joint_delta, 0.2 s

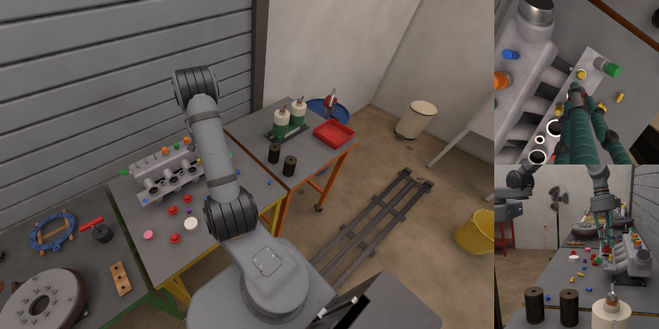R joints -1 18 42 97 -21 35 -2, 646 -162 1009, 16 -16 -97, -26 -96 12, 28. Torso joints 879. Base. Camera 2 120 1710, 52 -40 -76, -61 -79 0

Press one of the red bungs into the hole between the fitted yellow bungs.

R494507511508496472517473 B500500500
